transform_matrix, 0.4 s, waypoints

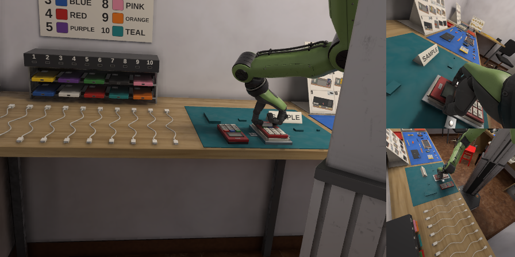R 266 -467 21, 11 -12 -99, -71 -71 0, 16, tips 17 25 105, 17 70 107, 7 43 74, -10 40 66. Base. Camera -171 565 355, 54 -78 -31, -80 -59 7
matrix: 0.697 -0.708 0.115 0.266 -0.699 -0.706 -0.115 -0.467 0.162 0.000 -0.987 0.021; gripper: 0.016; thumb: 0.017 0.025 0.105; index: 0.017 0.070 0.107; middle: 0.007 0.043 0.074; ring: -0.010 0.040 0.066
base: 0.000 0.000 0.000

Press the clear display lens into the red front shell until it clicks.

matrix: 0.694 -0.708 0.131 0.265 -0.696 -0.706 -0.129 -0.469 0.184 -0.001 -0.983 0.029; gripper: 0.019; thumb: 0.017 0.022 0.108; index: 0.017 0.069 0.108
